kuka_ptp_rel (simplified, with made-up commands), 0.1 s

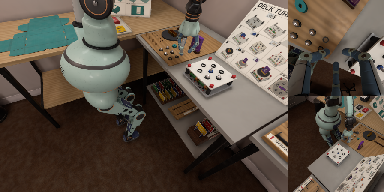R joints 24 18 128 6 25 59, 322 -158 880, 0 -2 -100, 2 -100 2, 39, tips 0 -28 146, 24 14 147, -24 14 146. Torso joints 263. Base. Camera -160 -632 1278, 30 56 -77, 89 -45 2

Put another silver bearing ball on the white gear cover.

PTP_REL {A1 -3.43, A2 0.57, A3 1.06, A4 -0.85, A5 -1.80, A6 4.11}
